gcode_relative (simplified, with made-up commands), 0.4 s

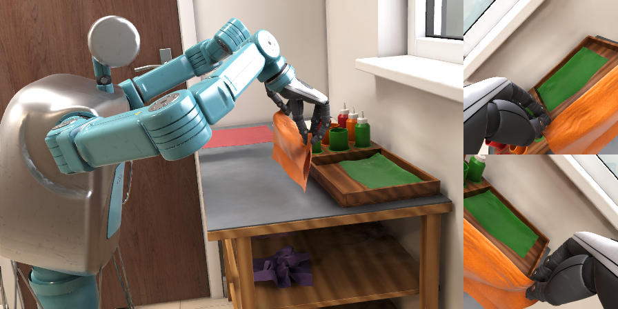R 646 -206 161, 0 0 -100, 100 7 0, 0, tips 15 40 126, 22 50 126, 6 50 125. L 615 4 182, 0 0 -100, -100 -8 0, 0, tips 16 -61 116, 22 -63 124, 4 -56 122. Base. Camera 428 -1248 442, 4 96 -28, 99 -7 -9

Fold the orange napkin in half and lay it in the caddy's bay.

T1 G91 G1 X32.8 Y1.0 Z15.1 A-0.1 B-0.7 C0.0 S0.0
T2 G91 G1 X32.3 Y0.8 Z14.2 A-0.1 B-0.7 C0.0 S0.0
